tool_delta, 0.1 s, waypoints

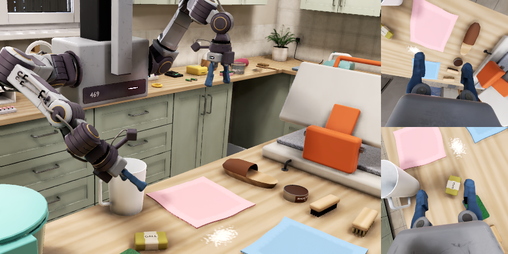R -117 486 1030, 61 71 37, 58 -8 -81, 72. L 102 296 1374, 0 100 0, 69 0 73, 72. Base. Camera 671, 2 31 95, 100 -6 0

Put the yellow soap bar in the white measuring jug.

R445500551477513532500 L500500500 B500500500
